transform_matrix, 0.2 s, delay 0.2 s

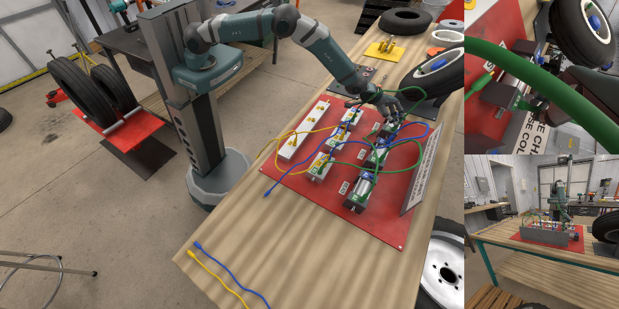R 820 288 946, 75 -28 -60, 36 93 1, 3, tips 9 35 124, 24 52 125, 5 55 126. Base. Camera 746 -577 1570, -45 44 -78, 77 63 -8
matrix: -0.558 0.364 0.746 0.820 0.230 0.931 -0.282 0.288 -0.797 0.015 -0.603 0.946; gripper: 0.003; thumb: 0.009 0.035 0.124; index: 0.024 0.052 0.125; middle: 0.005 0.055 0.126
base: 0.000 0.000 0.000

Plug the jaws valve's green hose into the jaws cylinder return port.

matrix: -0.573 0.364 0.734 0.822 0.225 0.931 -0.286 0.287 -0.788 0.001 -0.615 0.945; gripper: 0.000; thumb: 0.017 0.061 0.115; index: 0.020 0.042 0.121; middle: 0.006 0.042 0.119
